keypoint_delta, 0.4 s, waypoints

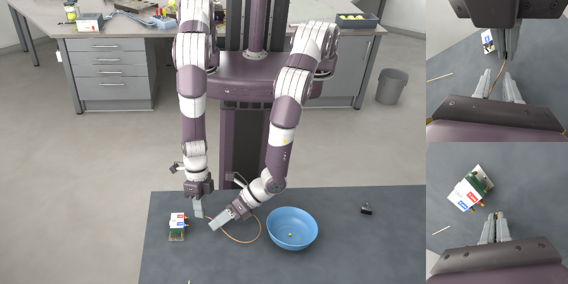R -33 826 759, 8 96 -25, 41 20 89, 7. L 14 836 724, -73 67 -14, 28 49 83, 28. Base. Camera 873, 0 59 81, 100 -1 0

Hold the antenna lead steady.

R500500500502501504498499496 L500500500499498495502502503 B500500500
